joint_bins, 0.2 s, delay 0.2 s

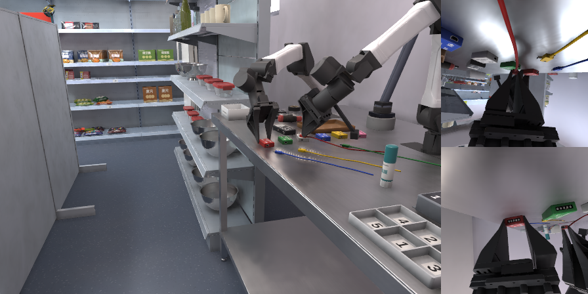R joints 32 60 46 46 54 -47, 515 75 15, 1 71 -71, -100 2 0, 34. L joints 16 1 131 8 64 -27, 400 146 44, 44 -58 -69, 80 61 1, 10. Camera 890 1012 304, -23 -93 -30, -97 24 -1

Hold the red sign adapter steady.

126 130 122 135 125 119 83 117 154 89 156 108 94 0
